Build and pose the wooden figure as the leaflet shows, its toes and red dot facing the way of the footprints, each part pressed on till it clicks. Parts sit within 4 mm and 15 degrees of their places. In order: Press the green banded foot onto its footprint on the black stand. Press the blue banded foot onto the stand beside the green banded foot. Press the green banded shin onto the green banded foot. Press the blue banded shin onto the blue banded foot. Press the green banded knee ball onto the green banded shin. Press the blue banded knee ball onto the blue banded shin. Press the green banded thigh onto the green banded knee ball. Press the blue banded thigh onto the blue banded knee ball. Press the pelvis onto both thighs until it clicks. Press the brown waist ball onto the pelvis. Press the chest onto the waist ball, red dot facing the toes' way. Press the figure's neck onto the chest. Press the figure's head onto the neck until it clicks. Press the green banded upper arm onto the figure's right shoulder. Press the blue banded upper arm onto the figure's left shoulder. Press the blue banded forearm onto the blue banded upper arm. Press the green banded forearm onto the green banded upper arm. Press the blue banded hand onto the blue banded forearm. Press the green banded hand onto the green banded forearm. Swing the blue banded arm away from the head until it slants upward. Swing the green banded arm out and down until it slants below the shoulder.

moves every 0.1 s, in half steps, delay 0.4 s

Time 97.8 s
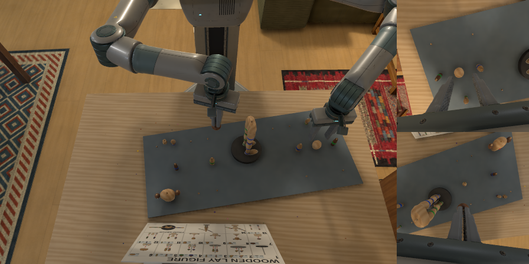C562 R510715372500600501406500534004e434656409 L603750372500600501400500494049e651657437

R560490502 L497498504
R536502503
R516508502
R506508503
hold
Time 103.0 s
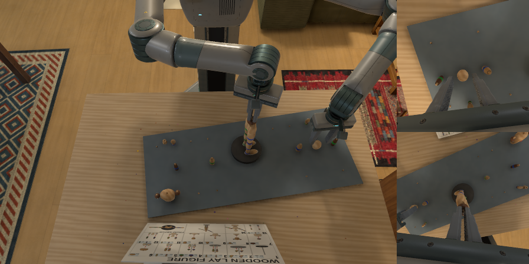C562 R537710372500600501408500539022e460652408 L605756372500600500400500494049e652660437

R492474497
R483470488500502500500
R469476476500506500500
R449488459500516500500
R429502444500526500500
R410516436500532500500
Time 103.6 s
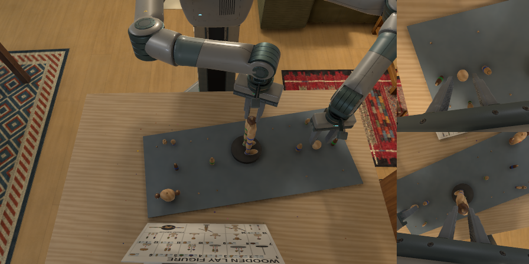C562 R537708371500600501408500539025e460652408 L605756372500600500400500494049e652660437

R400528434498532500500
R393538438498530500500
R393544442498528500500
R392548446498526500500
R394552448500524502500
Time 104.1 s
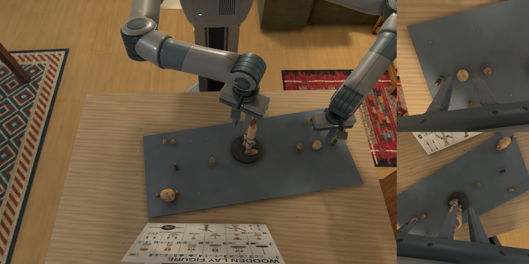C562 R524707361500600501415499552025e455651408 L605756372500600500400500494049e652660437

R394556448500524502500
R396558448500522500500
R396560450498516500500
R396560450498510500500
R398562448
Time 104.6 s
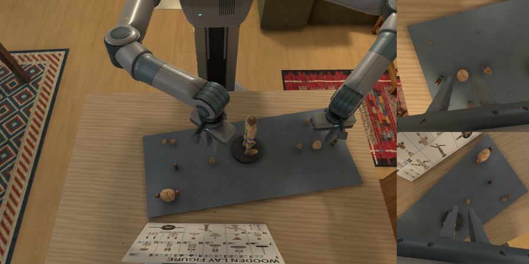C562 R502717348500600501427500568025e442657407 L604756372500600500400500494049e652660437

R400562447
R404566447
R408564448
R419560453
R436552461
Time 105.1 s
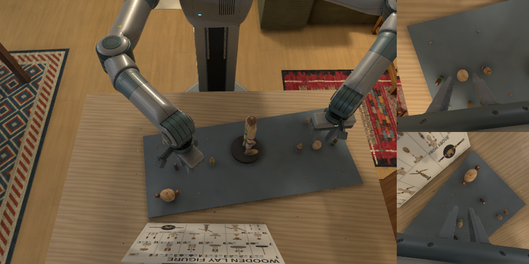C562 R481731337500600501434500575025e433665408 L604756372500600500400500494049e652660437

R459544474
R476534487
R489520494
hold
hold
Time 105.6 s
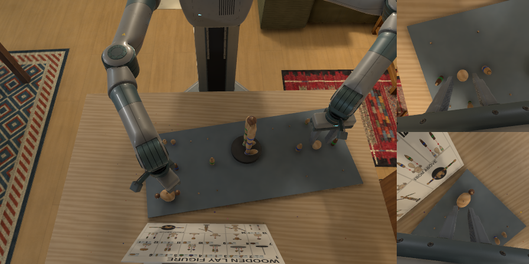C562 R464744326501600501434500575025e434673407 L604756372500600500400500494049e652660437

hold
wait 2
R499498506
R499498508
hold
hold
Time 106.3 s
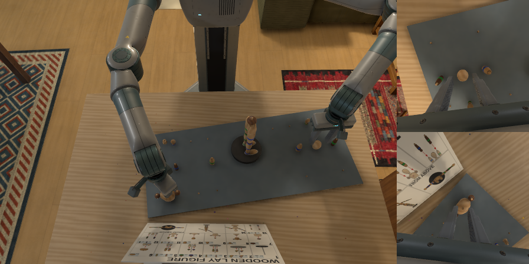C562 R462747324500600500434500575025e437676406 L605756372500600500400500494049e652660437

hold
R499510506
R499522506
R499530506
R499528504
R499520504
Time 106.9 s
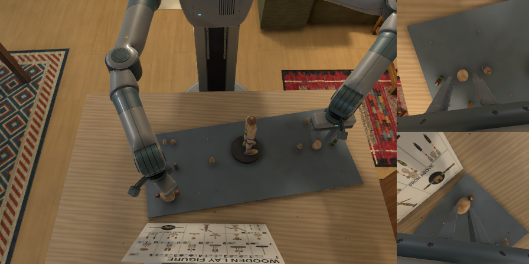C562 R462747325500600500434500575025e436676407 L605756372500600500400500494049e652660437

R499514504
hold
hold
R497498506
R497498506500498500474
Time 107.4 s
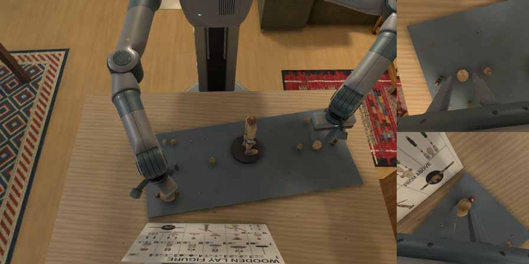C562 R462753325500600500434500575025e437679407 L605756372500600500400500494049e652660437

hold
hold
hold
hold
hold
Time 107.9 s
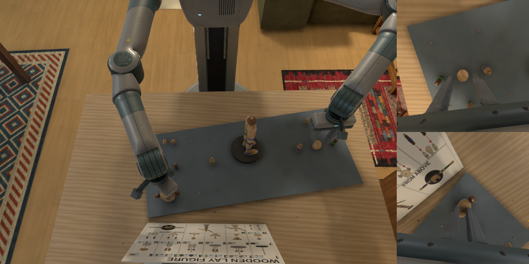C562 R462754325500600500433500575016e437680407 L605756372500600500400500494049e652660437

R497488506
R499478506498502500500
R501468506498504500500
R509466511500510500500
R518464516500520500500
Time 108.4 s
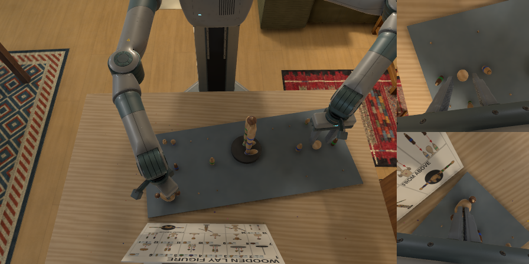C562 R462754325500600500433500574004e437680407 L605756372500600500400500494049e652660437

R529464522500530500500
R541458528500538500500
R550454535500542498500
R559446540500546498500
R567440545500548498500
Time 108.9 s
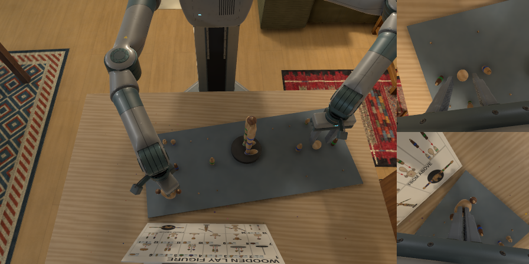C562 R464748326500600500439500579004e435677407 L604756372500600500400500494049e652660437

R574432550500548498500
R578428553502548500500
R582422555502548500500
R585418558502546500500
R587416560500546498500
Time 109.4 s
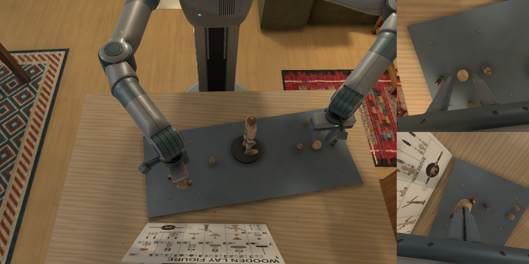C562 R476738333500600500467500594004e433671407 L605756372500600500400500494049e652660437

R587414560500546498500
R587416560500544498500
R587416560500544500500
R587418562500544500500e558442506
R589418562500546500500e561444508
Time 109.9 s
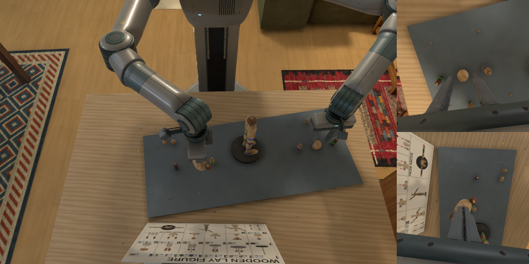C562 R494721344500600500501500600004e436661407 L605756372500600500400500494049e652660437

R587422562500546500500
R587426562500548498500
R585434560500548498500
R579442557500548498500
R570454551500546500500
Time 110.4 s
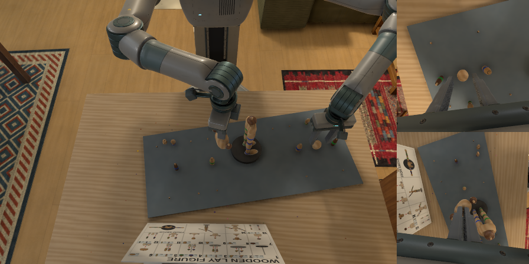C562 R513704356500600500533500594004e446649409 L605756372500600500400500494049e652660437

R559464544500542500500
R546476536500534500500
R533486526500526498500
R520498519500518498500
R511506511
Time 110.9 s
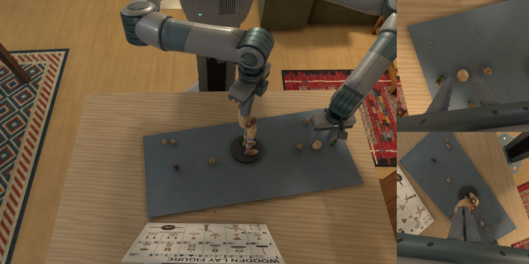C562 R531692368500600500564500577004e458640411 L605756372500600500400500494049e652660437

R503506506500506500500
hold
hold
hold
R497498504
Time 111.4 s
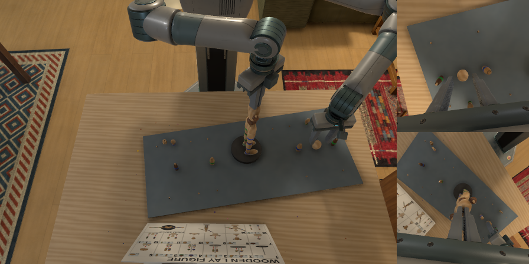C562 R537690372500600500575500566004e463638412 L605756372500600500400500494049e652660437

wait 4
R496502503500488500500
R496502503500478500500
R496502501500478500500
hold
R498504502
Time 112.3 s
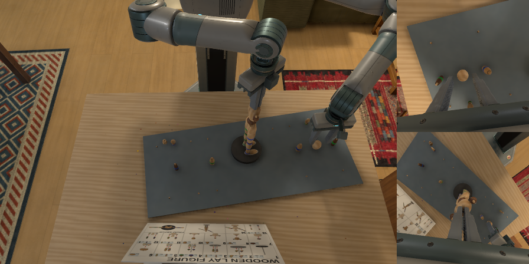C562 R537691372500600500575500566004e463638412 L605756372500600500400500494049e652660437

R497510504
R497514504
R497514504
R497514504
R497516504
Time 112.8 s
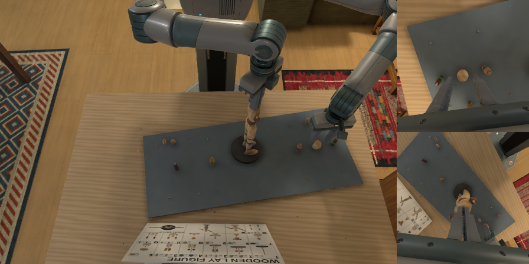C562 R537692372500600500568500573004e463639412 L605756372500600500400500494049e652660437

R497522504
R498524502
R498524502
R498522502
R497508504
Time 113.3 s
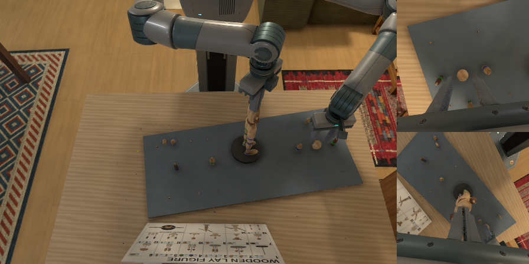C562 R537694372500600499568501573004e462640412 L605756372500600500400500494049e652659437

R497498504
R497494504
hold
hold
hold
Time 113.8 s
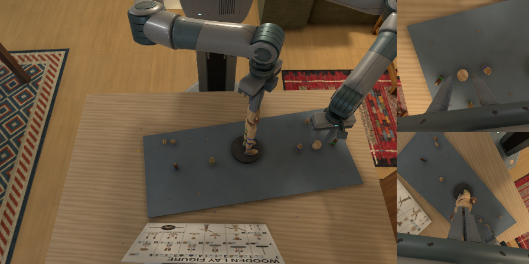C562 R537695372500600499568500573005e462641411 L605756372500600500400500494049e651660437

hold
hold
R497498504
hold
hold
hold
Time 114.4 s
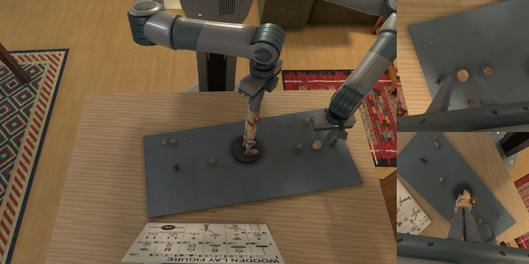C562 R537695372500600500568500573004e462640411 L605756372500600500400500494049e652660437

R497498504500500500521
hold
hold
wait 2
R496490503
R493478505
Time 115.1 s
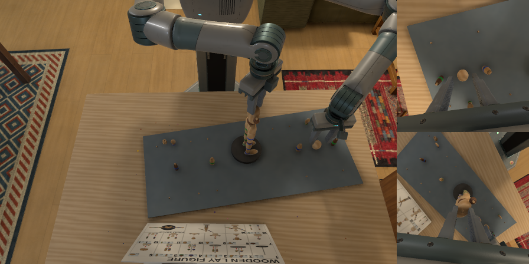C562 R537694372500600500568500573025e462640411 L605756372500600500400500494049e652660437

R483472510
R468474514
R445486519
R426502525
R408522526
R396538527
R390554524
